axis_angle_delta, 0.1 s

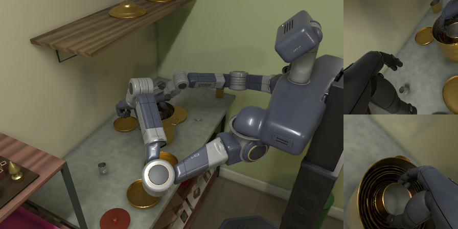R 627 23 137, 0 2 -100, 95 33 0, 65, tips 15 7 124, 24 87 126, 6 86 125, -10 43 56, -22 42 51. L 539 265 289, 0 0 -100, -97 25 0, 87, tips 15 4 125, 24 -98 126, 6 -98 125, -10 -40 66, -21 -39 60. Base. Camera -154 879 970, 51 -63 -58, -78 -62 -1

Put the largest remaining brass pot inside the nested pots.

right position: 0.0 0.0 -0.6; gripper: 5.0; thumb: 0.1 2.9 -0.4; index: -0.1 -1.3 -0.1; middle: 0.0 -1.4 -0.3; ring: 0.0 0.0 0.0; little: 0.0 0.0 0.0
left position: 0.0 0.0 0.0; gripper: 8.8; thumb: 0.0 0.1 0.0; index: 0.0 0.0 0.0; middle: 0.0 0.0 0.0; ring: 0.0 0.0 -0.1; little: 0.0 0.0 0.0
